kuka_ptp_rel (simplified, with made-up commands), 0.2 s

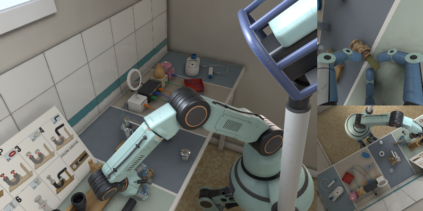R joints -33 39 80 -26 90 -22, 398 167 14, -28 -61 -74, 30 67 -67, 36, tips 0 -26 133, 23 13 133, -23 13 132. Torso joints 147. Base. Camera 198 724 855, 17 -77 -62, -98 -19 -3

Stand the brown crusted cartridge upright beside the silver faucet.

GRIP(30.4)
SET_thumb({thumb_x 0.0, thumb_y 5.7, thumb_z -0.4})
SET_index({index_x -4.7, index_y -2.4, index_z -0.3})
SET_middle({middle_x 3.7, middle_y -2.9, middle_z 0.4})
